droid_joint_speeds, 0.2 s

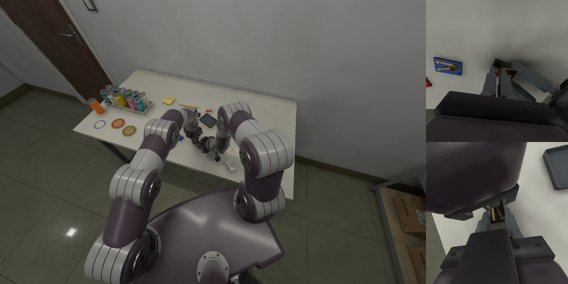R joints 1 22 73 78 -33 -39 7, 488 -122 821, 63 33 -70, 46 -89 -1, 34. L joints -32 65 14 51 0 50 162, 519 -99 836, 1 0 -100, -77 -64 -1, 10. Torso joints 719. Camera 9 -26 1582, 51 -19 -84, -35 -94 0

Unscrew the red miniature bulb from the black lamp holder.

[0.00, 0.00, 0.00, 0.00, 0.00, 0.00, 0.00, 1.00, -0.01, 0.02, -0.02, -0.03, -0.02, 0.04, 0.33, 0.73, 0.000]
